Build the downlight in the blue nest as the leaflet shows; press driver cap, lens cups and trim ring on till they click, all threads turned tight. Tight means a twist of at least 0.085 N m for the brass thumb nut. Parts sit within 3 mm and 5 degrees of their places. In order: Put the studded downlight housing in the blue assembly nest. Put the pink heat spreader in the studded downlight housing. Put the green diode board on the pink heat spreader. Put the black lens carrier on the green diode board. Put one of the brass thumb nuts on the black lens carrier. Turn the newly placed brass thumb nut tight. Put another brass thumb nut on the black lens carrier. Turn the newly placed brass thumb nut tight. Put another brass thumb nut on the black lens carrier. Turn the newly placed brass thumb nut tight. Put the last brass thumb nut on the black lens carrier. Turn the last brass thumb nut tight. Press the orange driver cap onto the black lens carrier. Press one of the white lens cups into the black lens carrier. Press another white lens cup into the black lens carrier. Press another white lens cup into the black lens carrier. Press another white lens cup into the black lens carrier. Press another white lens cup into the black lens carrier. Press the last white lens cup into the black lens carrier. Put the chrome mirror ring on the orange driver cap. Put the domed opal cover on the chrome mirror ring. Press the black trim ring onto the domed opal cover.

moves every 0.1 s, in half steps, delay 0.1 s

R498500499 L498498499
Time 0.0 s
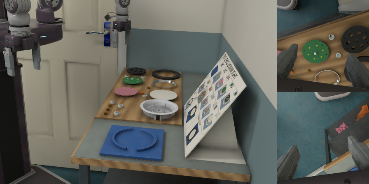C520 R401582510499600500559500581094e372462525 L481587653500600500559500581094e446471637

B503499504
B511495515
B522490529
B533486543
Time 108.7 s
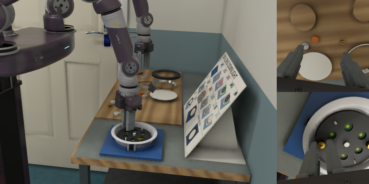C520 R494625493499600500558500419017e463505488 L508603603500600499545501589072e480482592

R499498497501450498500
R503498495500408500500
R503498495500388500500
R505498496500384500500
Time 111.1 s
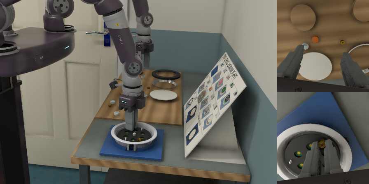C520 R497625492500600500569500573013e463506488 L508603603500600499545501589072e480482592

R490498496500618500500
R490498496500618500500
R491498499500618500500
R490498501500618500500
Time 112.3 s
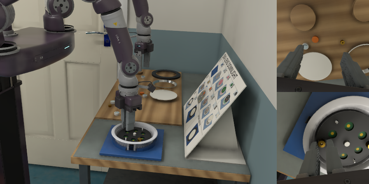C520 R494625492500600499564500423017e463505488 L508603603500600499545501589072e480482592

R503498495500388500500
R505498496501384498500
R506498499500382500500
R506498499500384500500
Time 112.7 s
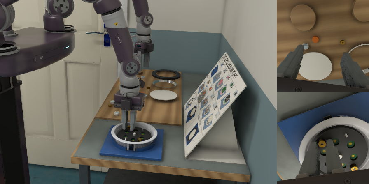C520 R495625492500600500600500496017e463506488 L508603603500600499545501589072e480482592

R504498500500386500500
R503500502500382500500
R504500505500382500500
R503498507500384500500
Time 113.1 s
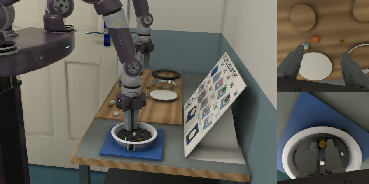C520 R497625492500600500567500574017e464506488 L508603603500600499545501589072e480482592

R500498504500394500500
R498498503500408500500
R498498503500430500500
R498498503500454500490
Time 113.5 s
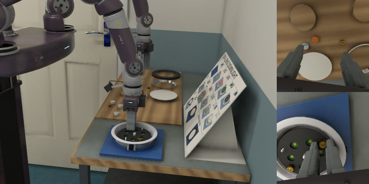C520 R497625494500600500498500600017e464507489 L508603603500600499545501589072e480482592

R497498501501476498500
hold
R498498499500500500500
R498498499500510500500
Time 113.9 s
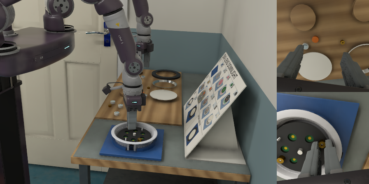C520 R497625494500600500483500598013e464507489 L508603603500600499545501589072e480482592

R498498496500550500500
R498498492500594500500
R496498491500616500500
R494498491500618500500
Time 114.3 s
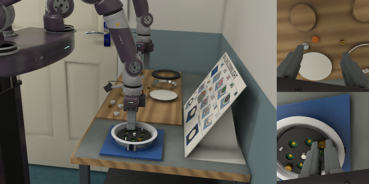C520 R497625493500600500530500595013e464506488 L508603603500600499545501589072e480482592

R493498493500618500500
R492498495500618500500
R490498496500620500500
R490498496500618500500
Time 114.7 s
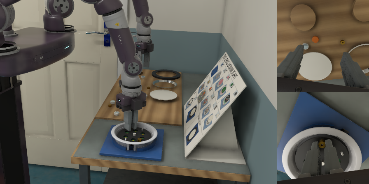C520 R496625492500600500593500536013e463506488 L508603603500600499545501589072e480482592

R489498498501618498500
R490498501501620498500
R492498502500618500500
R493498503502610501500
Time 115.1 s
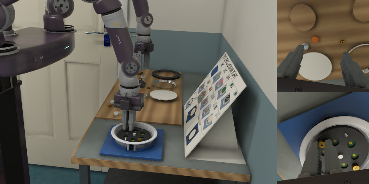C520 R494625492500600499586500450013e463505488 L508603603500600499545501589072e480482592

R494498501500570500500
R497498501500524500500
hold
hold
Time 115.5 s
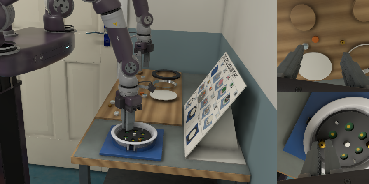C520 R494625492500600500558500419013e463505488 L508603603500600499545501589072e480482592

R498498499501500498510
R498498499501500498504
hold
hold
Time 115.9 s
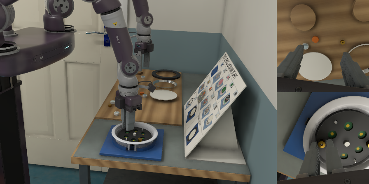C520 R494625493500600500558500419017e463505488 L508603603500600499545501589072e480482592

R497498498500492500500
R499498497500452500500
R501498494500408500500
R503498495500386500500
